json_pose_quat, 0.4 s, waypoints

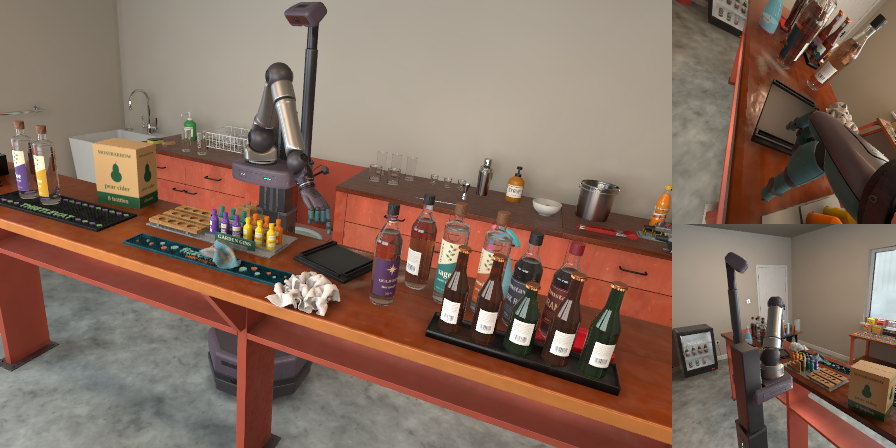R 404 440 75, -4 4 -100, 49 87 2, 68, tips 15 -10 124, 15 103 125, 6 44 74, -10 40 66, -21 39 60. Base. Camera 1835 1021 674, -88 -32 -35, -37 92 9
{"arm": {"position": [0.404, 0.440, 0.075], "rotation": [0.023, -0.253, -0.967, -0.014], "gripper": 0.068, "thumb": [0.015, -0.010, 0.124], "index": [0.015, 0.103, 0.125], "middle": [0.006, 0.044, 0.074], "ring": [-0.010, 0.040, 0.066], "little": [-0.021, 0.039, 0.060]}, "base": [0.000, 0.000, 0.000]}

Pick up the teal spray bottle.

{"arm": {"position": [0.357, 0.389, 0.080], "rotation": [0.049, -0.506, -0.860, -0.033]}}
